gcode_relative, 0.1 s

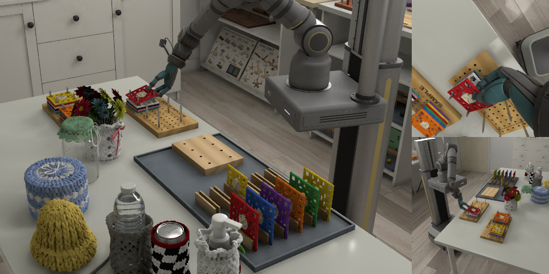R 555 -176 74, 90 30 -32, -29 -15 -94, 2, tips 12 33 105, 18 48 105, 4 48 105. Base. Camera 867 1645 828, -24 -86 -45, -96 26 1

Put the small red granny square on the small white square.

G91 G1 X0.0 Y0.1 Z0.3 A-0.1 B0.3 C0.0 S0.0
M100 (thumb) 0.2 -2.9 1.4
M100 (index) 0.4 2.6 0.7
